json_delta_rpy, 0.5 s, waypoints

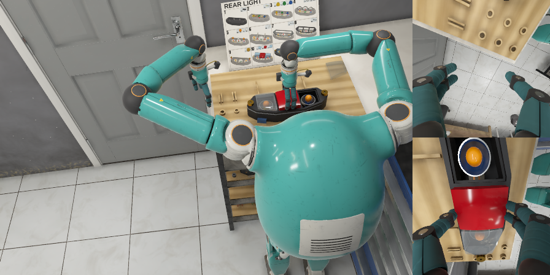R 385 15 973, -2 0 -100, -100 -3 2, 82, tips 0 -50 145, 12 49 146, -12 48 146. L 391 341 1042, -2 1 -100, -94 -34 1, 88, tips 0 53 146, 12 -52 147, -12 -52 147. Base. Camera -637 251 2099, 61 7 -79, -5 -99 -12

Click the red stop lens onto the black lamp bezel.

{"right": {"position": {"x": -0.2, "y": -0.4, "z": -7.6}, "rotation": {"roll": 0.0, "pitch": 0.0, "yaw": 0.1}, "grip": 0.53, "thumb": {"thumb_x": 0.0, "thumb_y": 39.8, "thumb_z": -7.6}, "index": {"index_x": 0.0, "index_y": -32.1, "index_z": -4.8}, "middle": {"middle_x": 0.0, "middle_y": -31.1, "middle_z": -4.0}}, "left": {"position": {"x": 0.0, "y": -0.2, "z": 0.2}, "thumb": {"thumb_x": 0.0, "thumb_y": -0.2, "thumb_z": 0.0}, "index": {"index_x": 0.0, "index_y": 0.1, "index_z": 0.2}, "middle": {"middle_x": 0.0, "middle_y": -0.4, "middle_z": 0.0}}}
